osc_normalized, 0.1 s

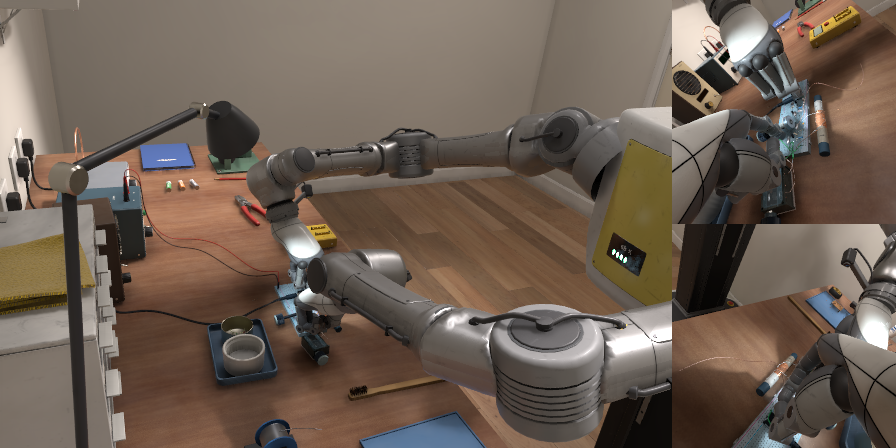R 502 -415 30, 0 0 -100, -29 96 0, 0, tips 19 44 122, 19 58 123, 7 47 71, -11 44 63. L 519 -278 14, 1 -4 -100, -42 91 -4, 0, tips 27 -85 102, 31 -120 130, 6 -43 69, -11 -40 63. Camera 831 473 652, -36 -82 -44, -93 37 7

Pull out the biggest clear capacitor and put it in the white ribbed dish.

[-0.002, 0.000, 0.026, 0.000, 0.000, 0.000, 1.00, 0.000, 0.000, 0.000, 0.000, 0.000, 0.000, 0.000, 0.000, 0.000, 0.000, 0.000, 0.000, 0.000, 0.000, 0.000, 0.000, 0.000, 0.000, 1.00, 0.000, 0.000, 0.000, 0.000, 0.000, 0.000, 0.000, 0.000, 0.000, 0.000, 0.000, 0.000]
